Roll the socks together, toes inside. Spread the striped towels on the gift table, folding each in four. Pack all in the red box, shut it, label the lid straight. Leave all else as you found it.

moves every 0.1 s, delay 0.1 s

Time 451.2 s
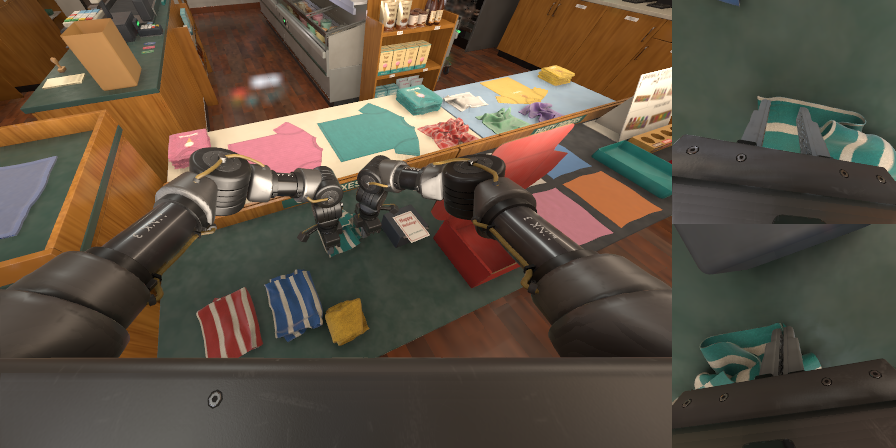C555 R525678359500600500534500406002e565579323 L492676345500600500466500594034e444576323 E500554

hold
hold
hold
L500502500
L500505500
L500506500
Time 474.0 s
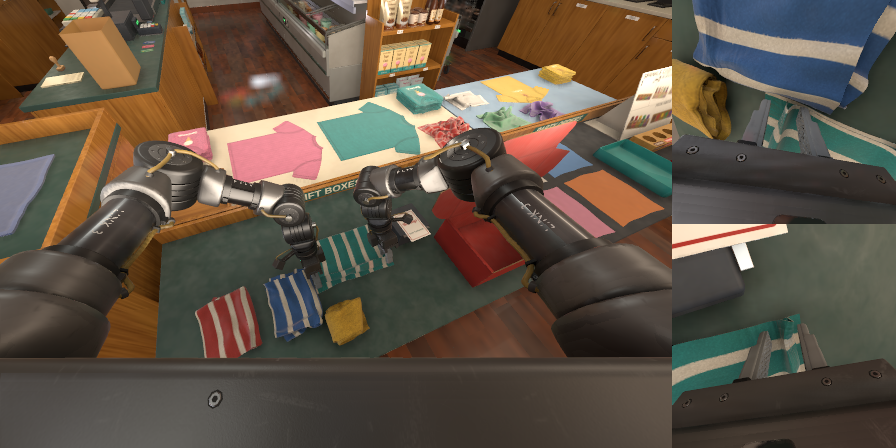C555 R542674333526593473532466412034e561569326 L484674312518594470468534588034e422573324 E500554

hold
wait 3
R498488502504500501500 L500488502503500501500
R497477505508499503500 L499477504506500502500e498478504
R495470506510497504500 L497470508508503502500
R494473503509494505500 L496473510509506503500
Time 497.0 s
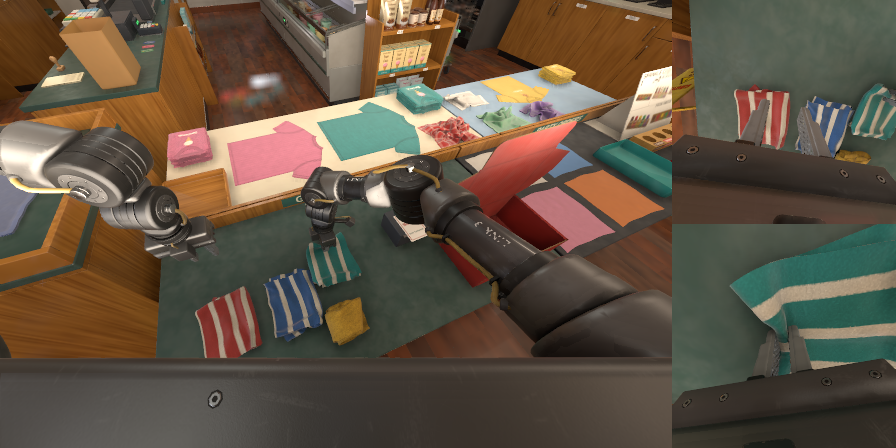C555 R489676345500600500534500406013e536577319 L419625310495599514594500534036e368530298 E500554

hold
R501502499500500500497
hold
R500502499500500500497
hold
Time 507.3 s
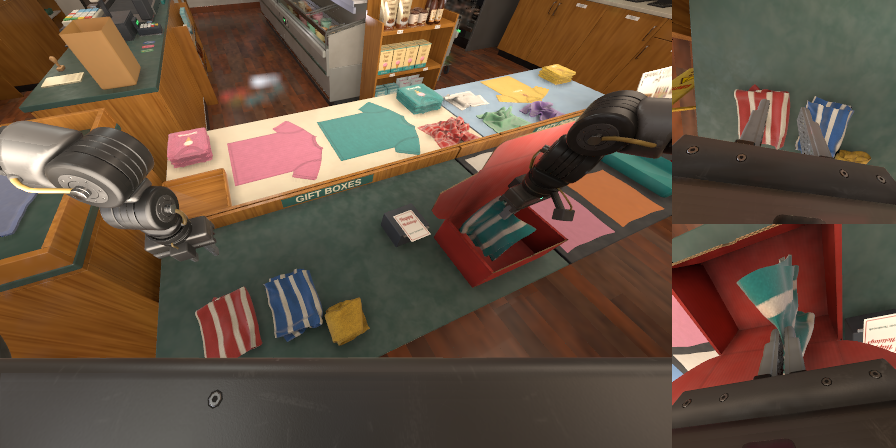C555 R618626342510599513407514467004e640534286 L419625310495599514594500534036e368530298 E500554

hold
hold
hold
hold
hold
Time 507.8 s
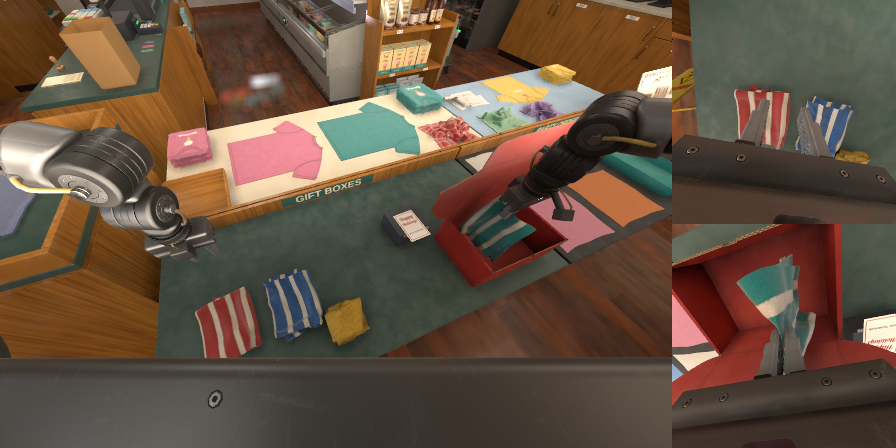C555 R618626342510599513407514467004e640534286 L419625310495599514594500534036e368530298 E500554

hold
hold
hold
hold
hold
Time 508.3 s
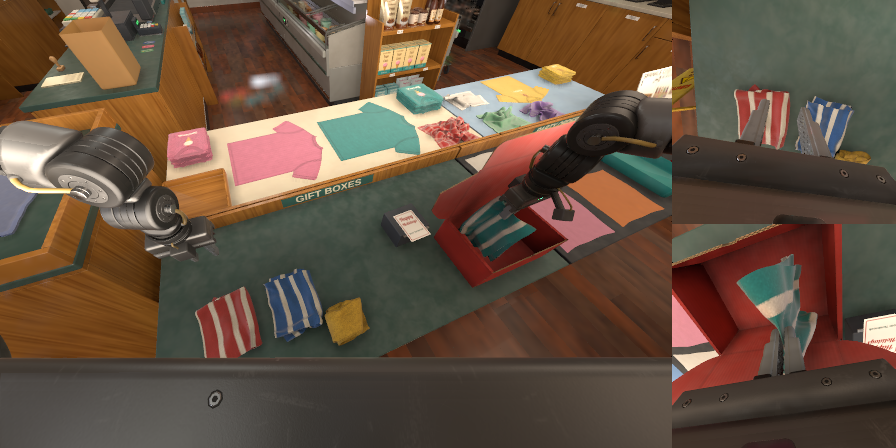C555 R618626342510599513407514467004e640534286 L419625310495599514594500534036e368530298 E500554

hold
R499507500
R498516501
R498526502e499518506
R499530503e500521505
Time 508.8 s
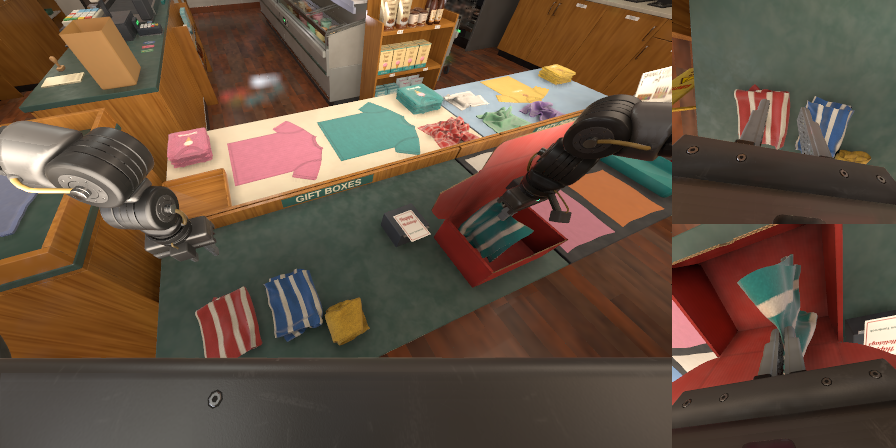C555 R617629342510599513407514467004e640536287 L419625310495599514594500534036e368530298 E500554

R504530504e500522505
R509527506501500499500e501520502
R518525507e502520500
R524524509e502518499
R527522511
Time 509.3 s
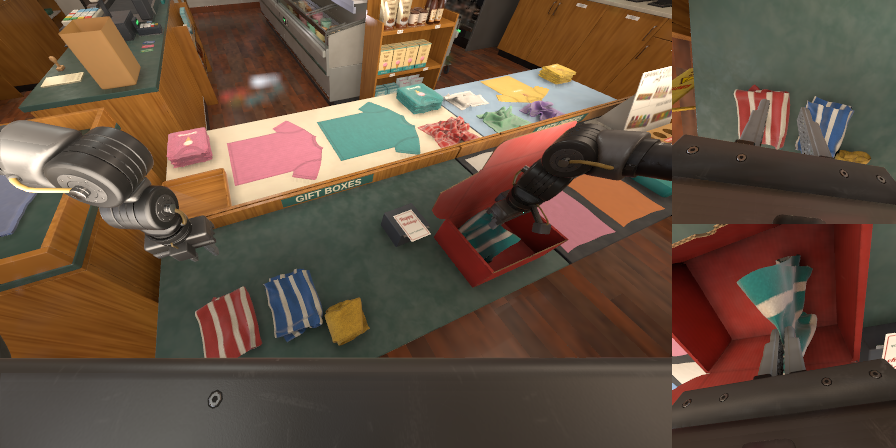C555 R620643344511599513407515467004e640546289 L419624310495599513594500534036e368530297 E500554

R527523511
R525522510
R525521509
R525521509500500500500
R525521509500500501500
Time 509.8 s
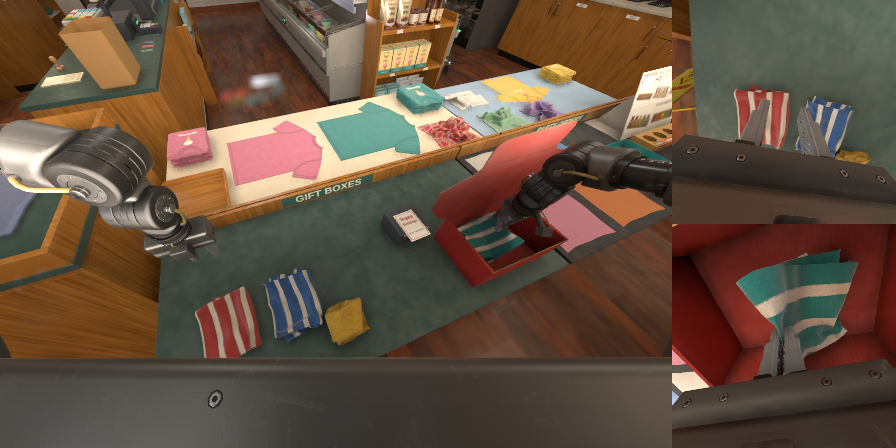C555 R632653349511599513407515467004e639553290 L419624310495599514594500534036e368530297 E500554

R523522509500500502500
R522522508500500502500
R518518506500500502500
R512513504500500502500
R506506502
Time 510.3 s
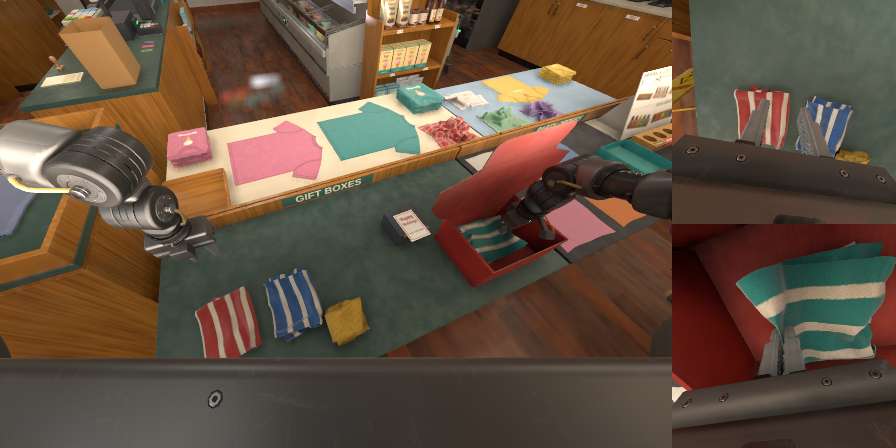C555 R644664353508599512407512466004e635561294 L419624310495599514594500534036e368530297 E500554

R502502500
hold
hold
hold
R502502500499500501500
R504505501499500503500
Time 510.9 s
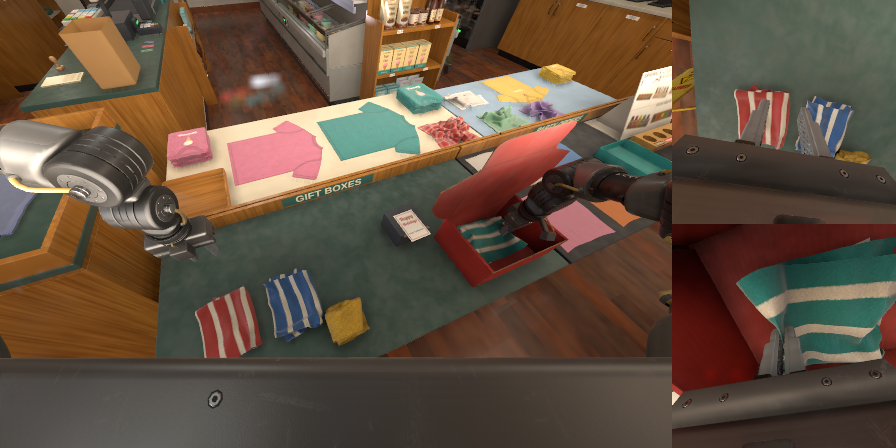C555 R646666354507599512406510466004e635562295 L419625310495599514594500534036e368530297 E500554

R505507501498500504500
R505506500499501503500
hold
R501501500
R500500500500500500500
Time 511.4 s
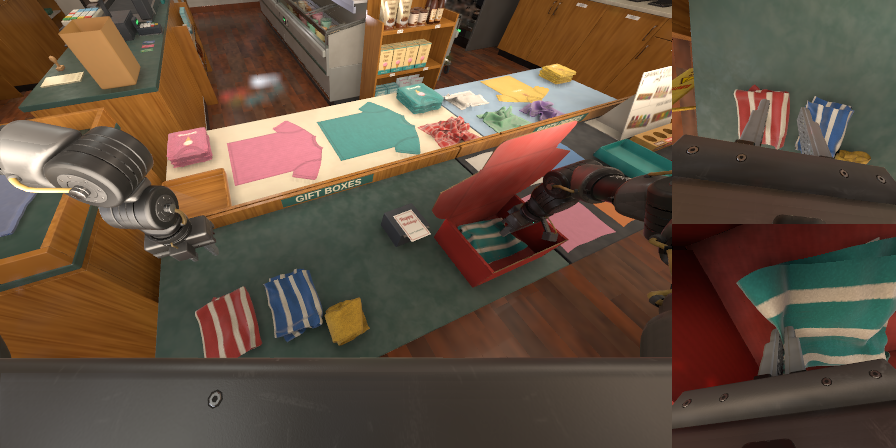C555 R648669354502599510406506466004e632565296 L419625310495599513594500534036e368530297 E500554

hold
hold
R501499500500500500540
R503499500500500500540
R503498501500500500540
R502499501500500500538
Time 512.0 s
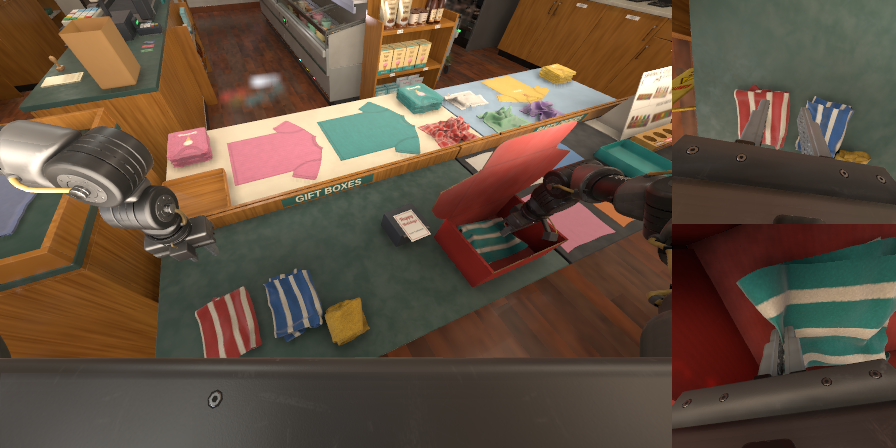C555 R649669354502599510406506466007e632565296 L419625310495599514594500534036e368530297 E500554

R502499501
R503499501
hold
hold
hold
